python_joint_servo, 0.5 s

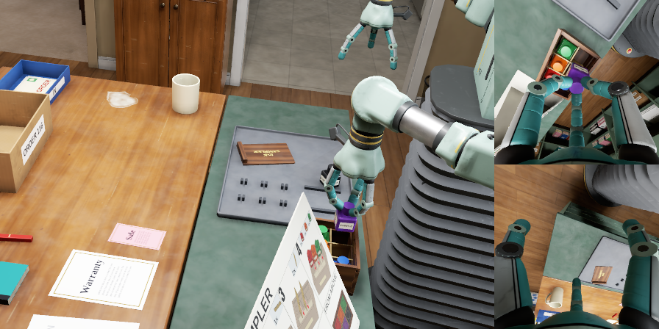R joints 99 43 -82 127 -117 120 134, 379 -173 1021, 0 0 -100, 0 100 0, 142, tips 0 -82 147, 71 41 147, -71 41 147. L joints 107 84 -105 118 -123 111 -112, 357 446 950, 0 -1 -100, -35 -94 1, 17, tips 0 16 146, 14 -8 145, -15 -9 146. Torso joints 344. Base. Camera 394 1377 1635, 15 -81 -56, -96 -25 10
right.servo_j([1.731, 0.755, -1.439, 2.214, -2.041, 2.087, 2.345])
right.gripper.move(0.142)
right.move_thumb(0.000, -0.082, 0.147)
right.move_index(0.071, 0.041, 0.147)
right.move_middle(-0.071, 0.041, 0.147)
left.servo_j([1.869, 1.466, -1.827, 2.063, -2.148, 1.937, -1.959])
left.gripper.move(0.017)
left.move_thumb(0.000, 0.016, 0.146)
left.move_index(0.014, -0.008, 0.145)
left.move_middle(-0.015, -0.009, 0.146)
torso.move(0.344)
base.move(0.000, 0.000, 0.000)

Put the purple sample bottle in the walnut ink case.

left.servo_j([1.856, 1.515, -1.842, 2.024, -2.173, 1.926, -2.162])
left.gripper.move(0.002)
left.move_thumb(0.000, -0.004, 0.135)
left.move_index(-0.010, 0.005, 0.129)
left.move_middle(0.010, 0.007, 0.129)
